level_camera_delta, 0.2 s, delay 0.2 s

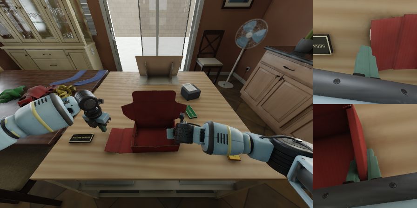R 106 535 335, -1 85 52, 100 -1 3, 9. L -286 485 331, 1 100 0, 98 -1 -21, 0. Base. Head 0 42. Camera 558, 0 67 74, 100 0 0

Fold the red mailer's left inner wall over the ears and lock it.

R501510498502500500499 L489543506500473501500 E499500
